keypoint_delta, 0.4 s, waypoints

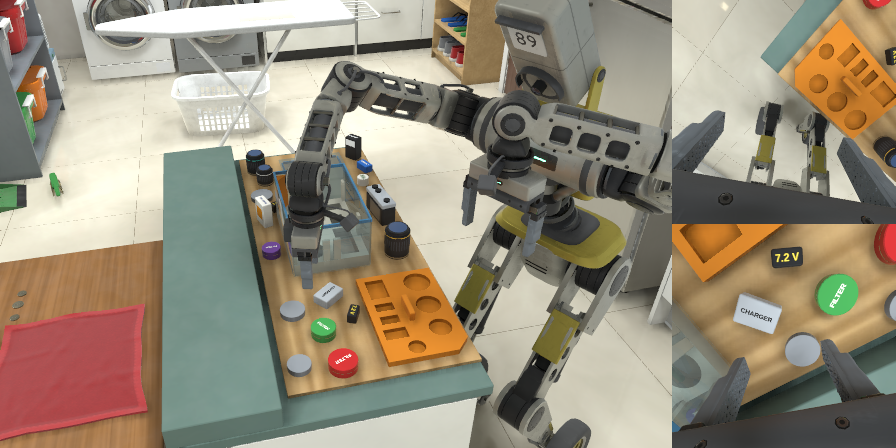R -63 762 952, 0 100 0, -9 0 -100, 70. L 258 588 829, 0 100 0, -67 0 74, 110. Base. Camera 871, -1 56 83, 100 2 0

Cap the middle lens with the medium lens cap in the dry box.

R461563484510501498487499501 L500500500
